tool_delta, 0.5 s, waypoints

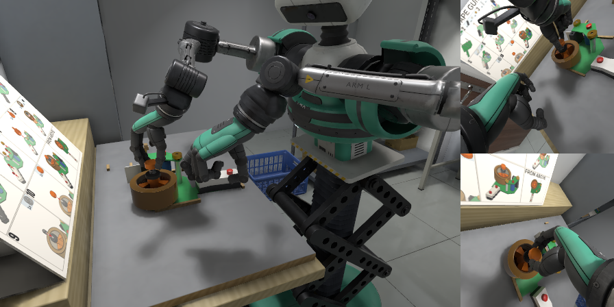R -181 313 607, 0 100 -1, -85 1 52, 24, tips 15 28 124, 24 67 125, 6 67 125, -10 42 56, -22 42 51. L -28 286 466, -1 100 -1, 100 1 -3, 26, tips 16 -19 107, 17 -75 107, 7 -44 74, -10 -41 66, -21 -39 59. Base. Camera 440, 0 43 90, 100 1 0

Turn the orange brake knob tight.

R501502499498500585485t501514496i499493498m500492497r500500500l501499500 L501500500500500500501t501500499m500500500l499500499 B500500500
